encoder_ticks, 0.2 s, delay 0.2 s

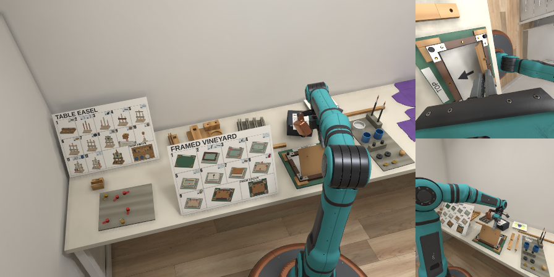R joints 18 -2 112 -11 103 -109, 468 -173 902, -57 -2 -82, -82 -3 57, 5. Base. Camera -475 451 2008, 70 -10 -70, -20 -98 -6
2248,2028,3322,1923,3214,809,5,0,0,2048

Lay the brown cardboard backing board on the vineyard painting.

2247,2033,3321,1924,3211,811,26,0,0,2048
